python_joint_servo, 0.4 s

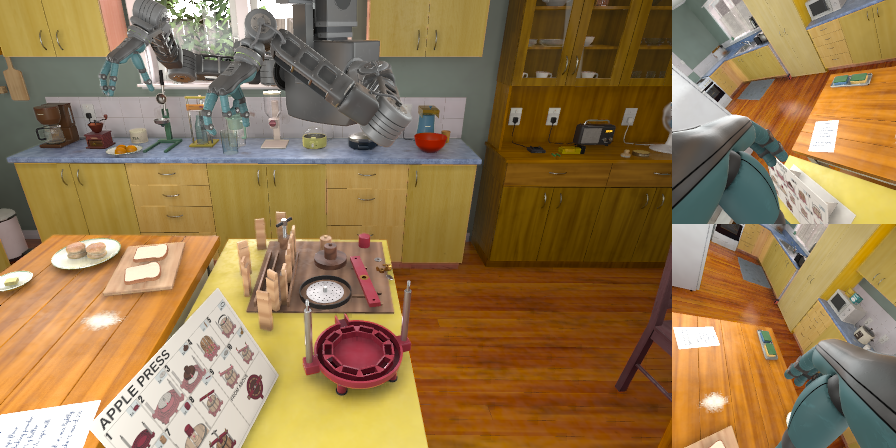R joints 92 43 -63 97 -115 94 -133, 602 -198 1525, 0 0 -100, 100 0 0, 96, tips 15 -12 123, 21 106 124, 4 106 125, -13 107 122. L joints 72 45 -44 106 54 -102 45, 578 233 1483, 0 0 -100, -100 -6 0, 84, tips 15 4 124, 23 -94 126, 6 -97 125, -10 -40 66. Torso joints 738. Base. Camera 1124 1054 1692, -67 -60 -44, -67 74 0
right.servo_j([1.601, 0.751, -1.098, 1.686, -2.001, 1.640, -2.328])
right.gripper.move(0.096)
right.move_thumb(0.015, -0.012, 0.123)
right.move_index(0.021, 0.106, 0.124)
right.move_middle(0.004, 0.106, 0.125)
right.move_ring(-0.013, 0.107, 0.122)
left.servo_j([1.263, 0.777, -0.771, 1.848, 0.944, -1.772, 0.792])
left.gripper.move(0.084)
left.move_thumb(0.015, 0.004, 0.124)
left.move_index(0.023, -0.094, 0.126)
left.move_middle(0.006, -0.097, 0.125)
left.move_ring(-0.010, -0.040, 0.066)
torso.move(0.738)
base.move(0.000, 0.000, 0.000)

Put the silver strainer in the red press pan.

left.servo_j([1.080, 0.870, -0.797, 2.063, 0.831, -1.783, 1.052])
left.gripper.move(0.048)
left.move_thumb(0.015, -0.017, 0.124)
left.move_index(0.024, -0.076, 0.126)
left.move_middle(0.006, -0.078, 0.125)
